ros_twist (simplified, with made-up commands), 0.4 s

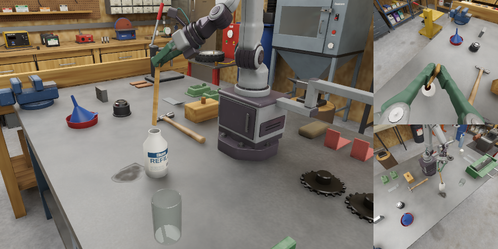R 339 -68 357, 47 -68 -56, -88 -43 -21, 4. Camera 754 644 519, -54 -74 -40, -81 59 0

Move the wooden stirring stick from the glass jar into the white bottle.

twist: {linear: {x: 0.010, y: 0.011, z: -0.130}, angular: {x: 0.03, y: -0.02, z: -0.21}}
gripper: {position: 0.000}
